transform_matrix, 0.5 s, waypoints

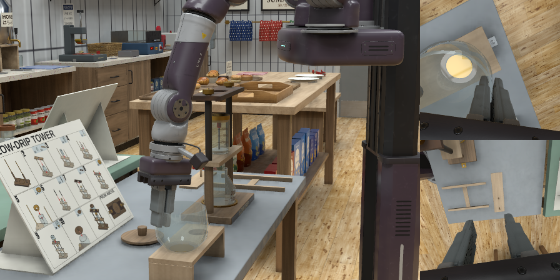R 347 -347 448, 0 0 -100, 97 -24 0, 44. L 438 468 139, 11 9 -99, 80 59 14, 8. Base. Camera 354 1727 527, -1 -98 -18, -100 1 -1
right matrix: 0.236 0.972 0.001 0.347 0.972 -0.236 0.000 -0.347 0.000 0.001 -1.000 0.448; gripper: 0.044
left matrix: -0.595 0.796 0.107 0.438 0.804 0.589 0.086 0.468 0.005 0.138 -0.990 0.139; gripper: 0.008
base: 0.000 0.000 0.000

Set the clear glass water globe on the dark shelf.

right matrix: 0.236 0.972 0.000 0.347 0.972 -0.236 0.000 -0.346 0.001 0.000 -1.000 0.448
left matrix: -0.584 0.804 0.111 0.438 0.812 0.579 0.077 0.469 -0.003 0.135 -0.991 0.150; gripper: 0.000
